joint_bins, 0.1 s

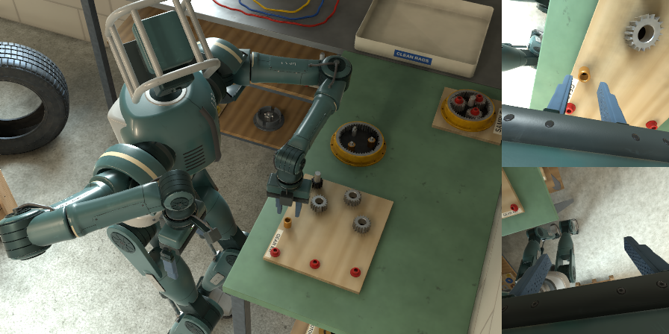R joints 18 118 16 126 -48 99 -141, 260 -325 335, 0 0 -100, 0 -100 0, 110. L joints 89 24 -98 117 -95 84 15, 343 41 80, 1 1 -100, 98 19 1, 38. Torso joints 410. Base. Camera 730 -944 1500, -29 58 -76, 90 43 -2

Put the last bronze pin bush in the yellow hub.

128 128 128 128 128 128 128 255 127 127 127 127 126 127 128 89 128 128 128 128
